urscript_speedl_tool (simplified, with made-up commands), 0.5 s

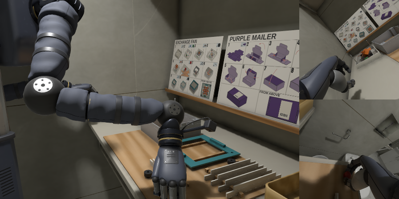R 54 366 480, 0 100 0, -9 0 -100, 16, tips 15 32 124, 24 64 125, 6 62 125, -10 40 63, -21 39 57. L -288 259 1144, 46 85 26, -74 53 -42, 12, tips 15 -28 124, 15 -66 125, 6 -44 74, -10 -40 66, -21 -40 59. Base. Camera 1189, -1 22 98, 100 3 0

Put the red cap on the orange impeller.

right: speedl(in_tool([0.000, -0.005, -0.097, 0.01, 0.00, -0.01]), a=5)
right: rq_move(254)
right: set_thumb([0.000, 0.000, 0.000])
right: set_index([0.000, -0.002, -0.001])
right: set_middle([0.000, -0.002, -0.001])
right: set_ring([0.000, 0.001, -0.008])
right: set_little([0.001, 0.002, -0.005])
left: speedl(in_tool([0.000, 0.000, 0.000, 0.00, 0.00, 0.00]), a=5)
left: rq_move(224)
left: set_thumb([0.000, 0.000, 0.000])
left: set_index([0.000, 0.000, 0.000])
left: set_middle([0.000, 0.000, 0.000])
left: set_ring([0.000, 0.000, 0.000])
left: set_little([0.000, 0.000, 0.000])
set_base([0.000, 0.000, 0.000])
